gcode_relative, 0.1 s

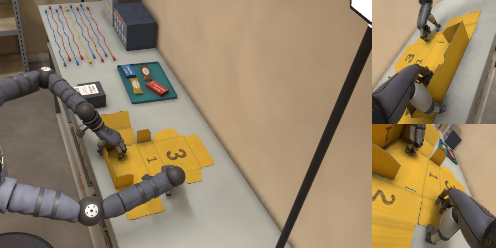R 695 -181 6, 6 8 -100, 26 96 9, 38, tips 14 10 112, 15 82 114, 6 43 74, -10 40 66, -22 39 59. L 529 38 16, 1 -1 -100, -82 57 -1, 69, tips 16 -3 125, 20 -88 125, 4 -87 124, -12 -82 122, -27 -84 109. Base. Camera 216 -1194 1260, 36 68 -64, 92 -39 10

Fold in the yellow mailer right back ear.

T1 G91 G1 X1.0 Y0.9 Z1.3 A0.0 B0.0 C0.0 S36.6
T2 G91 G1 X0.0 Y0.0 Z0.0 A0.0 B0.0 C0.0 S67.7
